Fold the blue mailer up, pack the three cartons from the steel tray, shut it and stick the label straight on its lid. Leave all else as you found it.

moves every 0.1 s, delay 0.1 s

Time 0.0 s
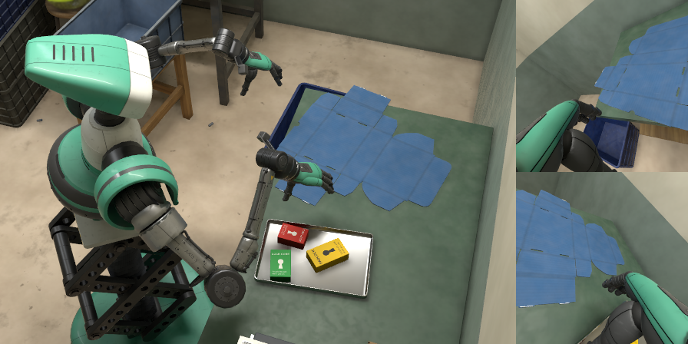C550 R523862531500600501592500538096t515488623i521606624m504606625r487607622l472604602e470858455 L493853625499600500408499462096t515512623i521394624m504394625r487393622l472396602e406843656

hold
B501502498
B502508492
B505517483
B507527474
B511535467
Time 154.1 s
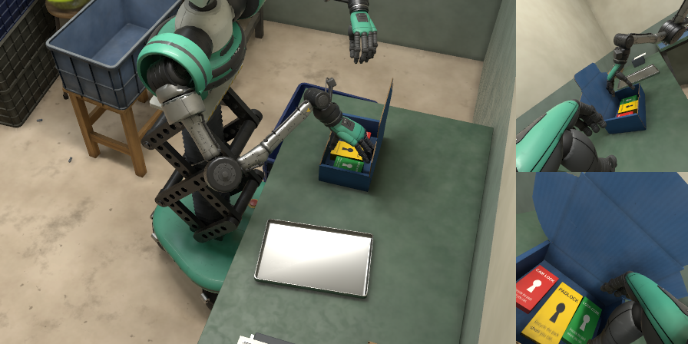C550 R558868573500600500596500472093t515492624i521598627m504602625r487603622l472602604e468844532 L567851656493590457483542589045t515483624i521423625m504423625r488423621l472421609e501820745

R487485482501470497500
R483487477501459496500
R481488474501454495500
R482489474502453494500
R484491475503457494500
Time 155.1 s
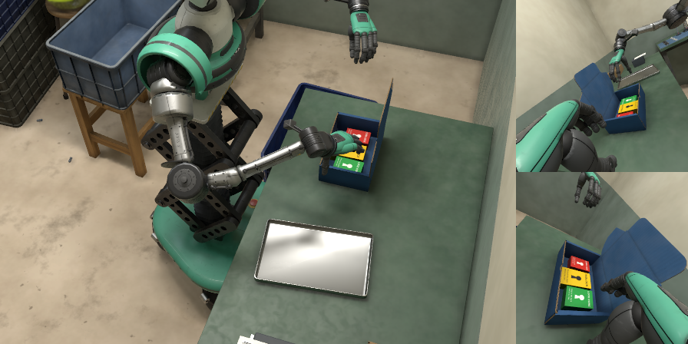C550 R547858556510599510571486569094t515491624i521598627m504602625r487603622l472602604e447830514 L567851656493590457483542589045t515483624i521423625m504423625r488423621l472421609e501821745

R500500500500500500500
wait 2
R498501491503500497500t500505500i500502499m500495500r500496500l500496502 L509488491495501503500t500498500i500501500r500503500l500502500
R495502483506499494500t500511500i500496499m500490500r500490500l500492504 L518476483491501507500t501492500i500504500m500502500
R494504478509499493500t500512500i500495499m500488500r500489500l500491504 L523471479489500508500t500498500i500502500r500502500l500502500
R495504478509499493500t500511500m500488500r500489500l500492503 L522475480490499508500t500494500i500503500
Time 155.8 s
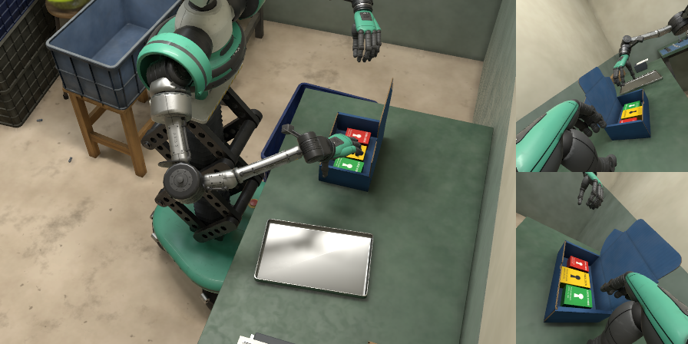C550 R546858553514598513570480569085t515497625i521596627m504597625r488598622l472598605e444830513 L571846652489587451483547587042t515481624i521424625m504423625r488425621l473422609e506818744

R495504479509499492500t500512500i500494499m500488500r500489500l500491502 L521476479489500507500t500502500i500499500m500501500e522526477
R494503479509499491500t500505500i500491499m500490500r500489500l500492501 L521476479489500507500t500502500e521538469
R494504474511499489500t500504500i500490500m500495500r500495500l500493501 L523478471487500510500i500499500e524539461
R494505466514498486500t500503500i500496500m500497500r500496500l500496500 L526479461485499513500
R496506466514499485500i500495500 L526484449484497516500
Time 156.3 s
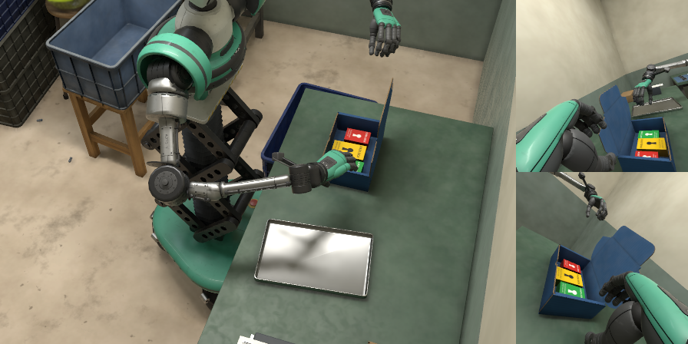C550 R545859542528591530564459565058t515510624i521584625m504581626r488582622l472584609e435833514 L582834641477573436475559576040t515480624i521425625m504425625r488425621l473423609e518829732

R501505472512501486500t500499500i501500500m500499500l500499500 L523488443485495519500
R508502480509504489500t500508499i500495499m500497499 L516493443487494518500
R515501484507507491500t500502500i500499500m500499500 L508495447490494514500
R519499486506509493500t500508500i500495500m500498500e509510507 L499501454494495508500
R521499487506511494500t500498500i500501500m500501500e509509507 L491507461e501509484
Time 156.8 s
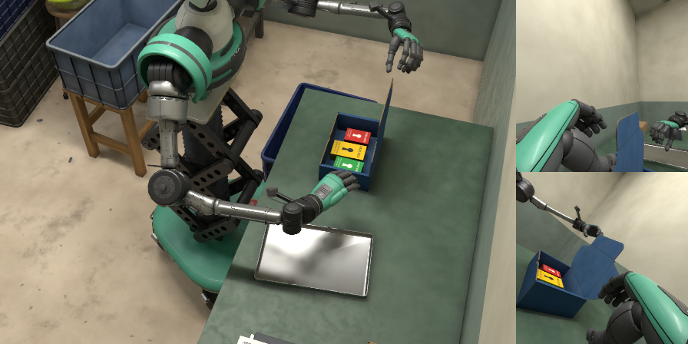C550 R548860529548575544555434552048t515516624i521579625m504578625r488580622l472582609e435841519 L591827614465547419452565559041t515481624i521425625m504425625r488425621l473423609e529839709

R520499489505512494500i500501500e506509507 L487514467e498508489
R517499492504512495500i500502500 L487516472
R512500497502513496500 L490514480500499498500
R509501502501514497500 L493508488500500494500
R508503508500514498500 L496501495499500484500
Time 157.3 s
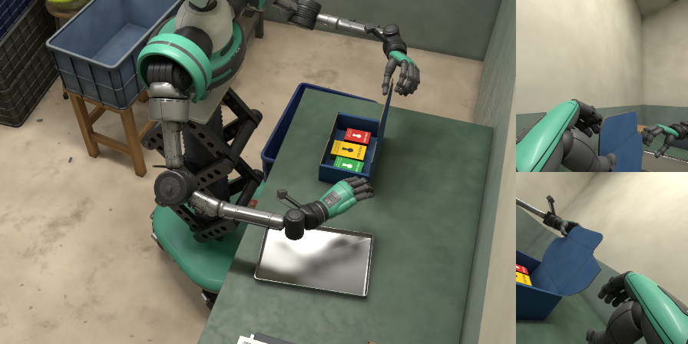C550 R557860524563567539557426535050t515514624i521579625m504579625r488580622l472582609e437845523 L587833597466545417450566556041t515481624i521425625m504425625r488425621l473423609e529844702

R508504511500514498500 L496497498499500473500
R507505512501513498500 L495497500498499467500
R506505512501512498500 L493499500498499466500
R504503509500508499500 L491501501498500467500e492507502
R502502505500505499500 L490502501498500467500t499500500e491507503
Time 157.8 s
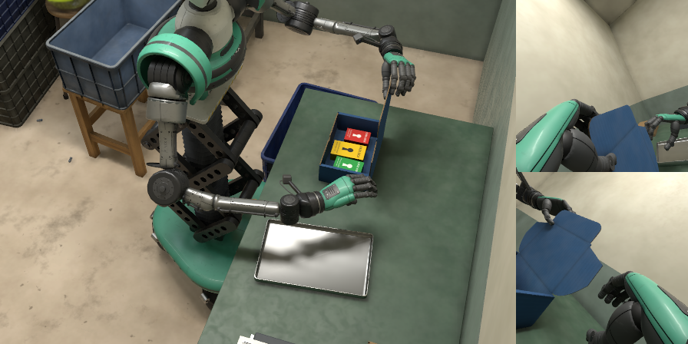C550 R561862528572565524561424520050t515514624i521579625m504579625r488580622l472582609e431850527 L585833596488554417482581555041t516481624i521425625m504425625r488425621l473423609e527847700

R501500501 L490505501498501467500t497500500e490509501
L490508500497502466500t495500500i501501500e489511497
L491510499498502467500t492501500
L492511498498502469500t491502500i501502500
L493512498499502471500t491504500i502502500
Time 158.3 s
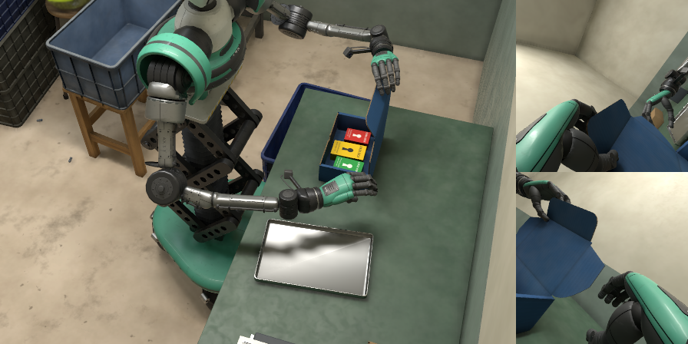C550 R562863530574564521561423517050t515514624i521579625m504579625r488580622l472582609e430850528 L581835597517550415530580553038t520478624i520424625m504425625r488425621l473423609e522851701

L494513498499502472500t491505500i502503500
L495514498499501473500t491506501
L496515498499501473500t492508501
L497513498500501479500t493509501
L499509498501500488500t495511501i502500500
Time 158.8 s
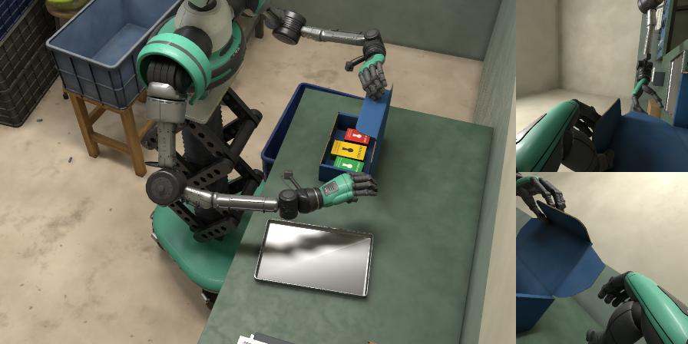C550 R562863530574564521562423517050t515514624i521579625m504579625r488580622l472582609e430850528 L578839597536535414564558550034t513475624i520427625m504425625r488425621l473423609e517856699

L500503500501500497500t498511501i502500500
L499498503501501503500t499511501
L498490511501501510500t500510500i502500500e503494512
L497481519501501517500t501508500i501500500e504490519
L497479527501499522500
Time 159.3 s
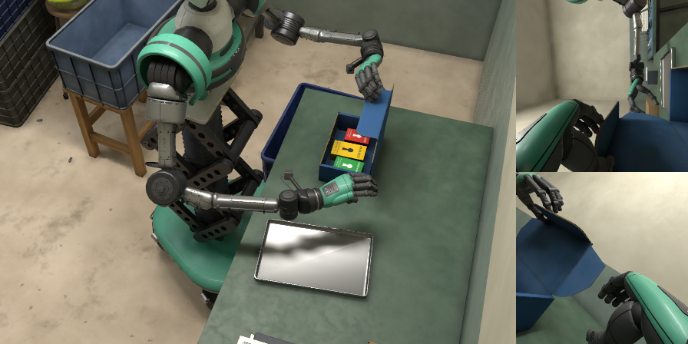C550 R562863529574564521562423517050t515514624i521579625m504579625r488580622l472582609e430850528 L577838598538533414568554550044t511484625i522425626m504425625r488425621l473423609e516856701

L499481532502497523500t503497500i499502500
R500500501 L505490544502490525500t504486499i498506499m500502500
L512498558502481528500t504476496i498510498m500505499
L514504561501477527500t501498500i499498500m500499500e466484551
L513504553501479522500t500505501i500495501m500498501
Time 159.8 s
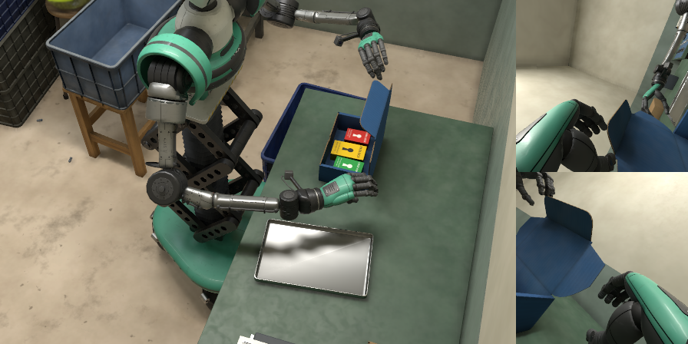C550 R562863530574564521562423517050t515514624i521579625m504579625r488580622l472582609e430850528 L578832617532549419533575558032t515476624i521431625m504427625r488425621l473423609e510850718

L509502533501487513500m500497501
L505501514501494506500
hold
hold
hold
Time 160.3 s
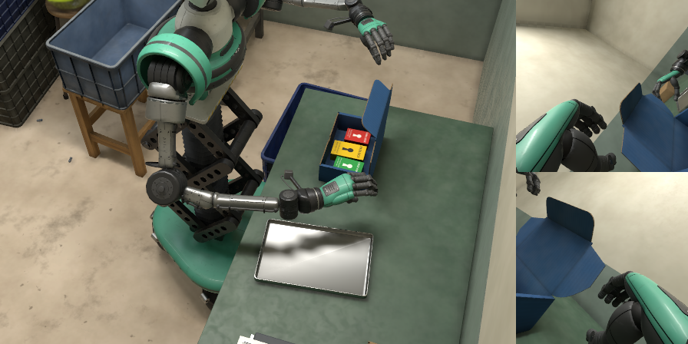C550 R562863530574564521562423517050t515514624i521579625m504579625r488580622l472582609e430850528 L582834632536557426504578562040t515480624i521426626m504425626r488425621l473423609e501845729

hold
hold
L499499501
hold
L499500501
hold
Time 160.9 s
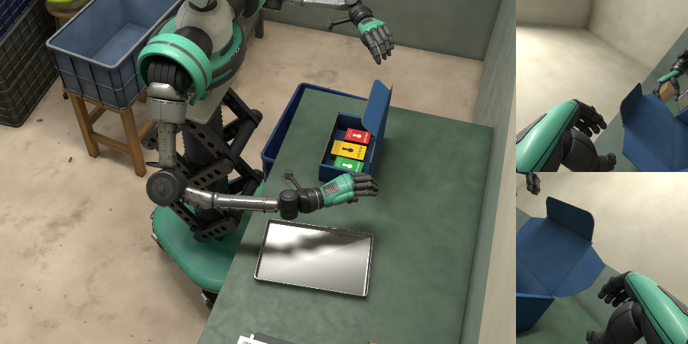C550 R562863530574564521562423517050t515514624i521579625m504579625r488580622l472582609e430850528 L581833633537557426504578562040t515480625i521426626m504425626r488425621l473423609e501845730

hold
hold
Le497508493
Le494520482
Le492527472
L500499500e492528467
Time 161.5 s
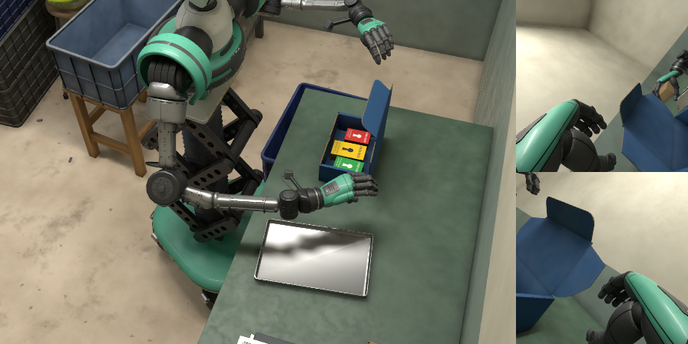C550 R562863530574564521562423517050t515514624i521579625m504579625r488580622l472582609e430850528 L581834633537557426504578562040t515480625i521426626m504425626r488425621l473423609e500848726

Le493527464
Le494525461
Le495523458
Le496519456
Le497516454
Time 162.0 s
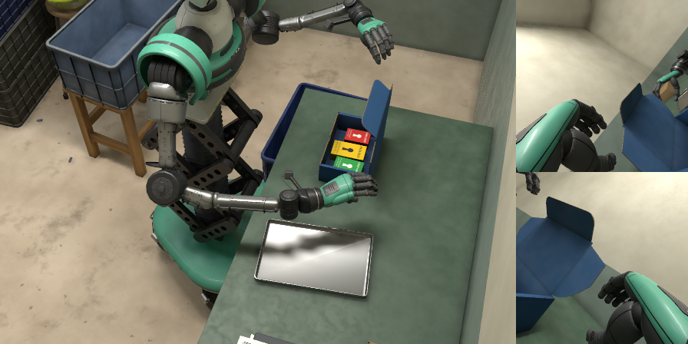C550 R562863530574564521562423517050t515514624i521579625m504579625r488580622l472582609e430850528 L581834633537557426504578562040t515480625i521426626m504425626r488425621l473423609e497861708

Le498512457
hold
hold
hold
hold
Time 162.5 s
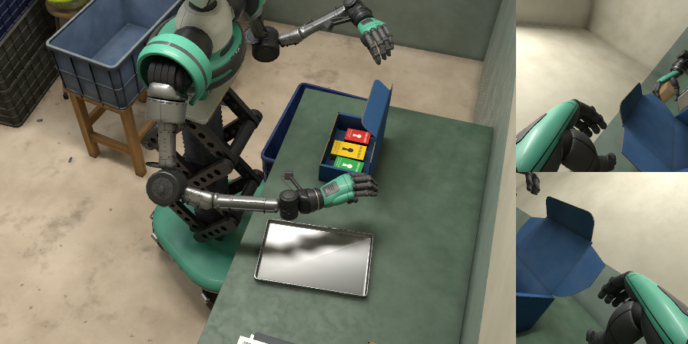C550 R562863530574564521562423517050t515514624i521579625m504579625r488580622l472582609e430850528 L581834633537557426504578562040t515480625i521426626m504425626r488425621l473423609e497866692

Re501504504
Re504512513
R500500499e506519522
R500500499500500501500e509521528
R500500499e512521531
